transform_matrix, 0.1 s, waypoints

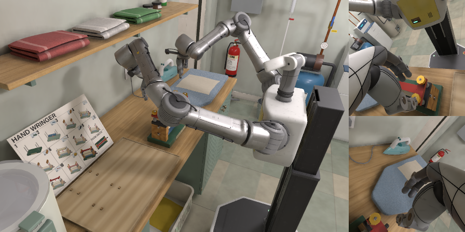R 601 -177 1157, 0 -1 -100, 31 -95 1, 44, tips 14 21 134, 26 81 135, 7 81 136, -11 43 69. L 627 137 1157, 0 0 -100, 79 61 0, 44, tips 14 -21 134, 26 -82 135, 7 -81 135, -11 -44 69. Base. Camera 165 1111 1747, 28 -79 -54, -93 -35 3
right matrix: 0.951 0.310 0.000 0.601 0.310 -0.951 -0.006 -0.177 -0.002 0.006 -1.000 1.157; gripper: 0.044; thumb: 0.014 0.021 0.134; index: 0.026 0.081 0.135; middle: 0.007 0.081 0.136; ring: -0.011 0.043 0.069
left matrix: -0.614 0.789 0.002 0.627 0.789 0.614 -0.004 0.137 -0.004 -0.001 -1.000 1.157; gripper: 0.044; thumb: 0.014 -0.021 0.134; index: 0.026 -0.082 0.135; middle: 0.007 -0.081 0.135; ring: -0.011 -0.044 0.069
base: 0.000 0.000 0.000

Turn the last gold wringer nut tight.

right matrix: 0.951 0.309 -0.002 0.589 0.309 -0.951 -0.009 -0.204 -0.004 0.008 -1.000 1.178; gripper: 0.045; index: 0.026 0.080 0.135; middle: 0.007 0.082 0.136; ring: -0.011 0.043 0.071
left matrix: -0.615 0.788 -0.001 0.618 0.788 0.615 0.003 0.165 0.003 0.001 -1.000 1.178; gripper: 0.045; index: 0.025 -0.082 0.136; middle: 0.007 -0.082 0.135; ring: -0.011 -0.044 0.070
